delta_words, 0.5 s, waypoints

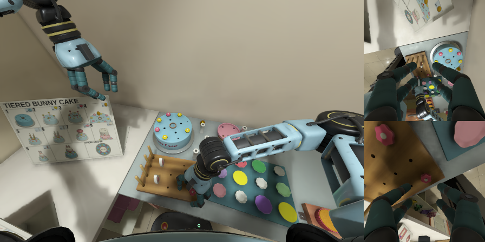R 29 502 97, -25 94 -22, 67 1 -74, 50, tips 18 -33 131, 19 33 131, -19 33 131, -19 -33 131. L -236 217 309, 16 98 -8, 45 0 90, 29, tips 19 23 131, 19 -22 131, -19 -22 131, -19 23 131. Base. Camera 579, 0 75 66, 100 0 0

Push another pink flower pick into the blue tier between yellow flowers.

R right 1 down 11 near 5 ccw 1 close 2t500503500i500497500m500497500r500503500 L left 1 open 1t500500500i500500501m500500501r500500500 B500500500
